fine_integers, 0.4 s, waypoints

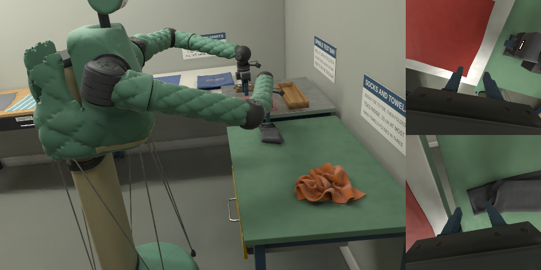R 699 369 871, 0 -1 -100, 9 -100 1, 54. L 609 491 986, 1 0 -100, 9 -100 0, 47. Base. Camera 447 -1346 1617, -5 90 -43, 99 0 -11
69912,36877,87147,31324,1440,-43,5446,60879,49119,98576,31356,1458,99,4658,0,0,0

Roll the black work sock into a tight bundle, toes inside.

69769,37338,84390,30959,1417,117,5446,60876,48953,98665,31364,1451,101,4658,1,-1,8
